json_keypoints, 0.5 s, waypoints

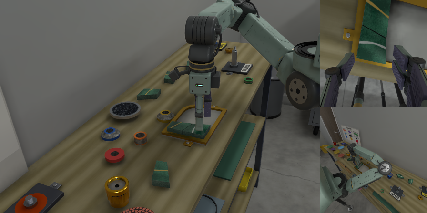R 468 189 59, 0 0 -100, 34 -94 0, 62. Base. Camera 114 868 526, 51 -71 -49, -83 -56 -6
{"arm": {"points": [468.1, 189.1, 179.1, 454.0, 228.1, 59.2, 482.3, 150.6, 59.0]}, "base": [0.0, 0.0, 0.000]}

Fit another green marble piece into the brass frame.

{"arm": {"points": [569.1, 140.5, 221.5, 581.4, 189.0, 101.8, 557.2, 93.2, 101.3]}, "base": [-0.1, -0.2, 0.000]}
